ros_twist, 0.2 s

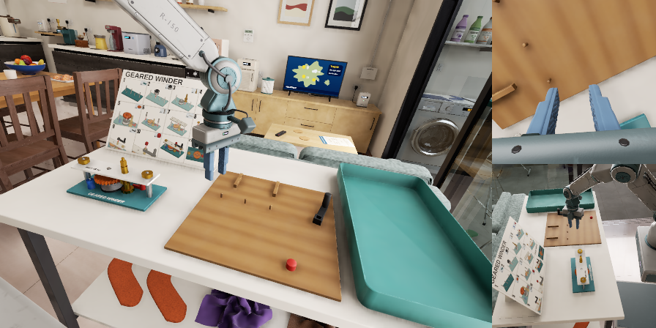R 542 -73 115, 0 0 -100, -97 24 0, 33. Camera 100 -329 406, 82 33 -46, 42 -90 10

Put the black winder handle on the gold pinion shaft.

twist: {linear: {x: 0.078, y: -0.262, z: -0.028}, angular: {x: -0.01, y: -0.01, z: 1.71}}
gripper: {position: 0.033}
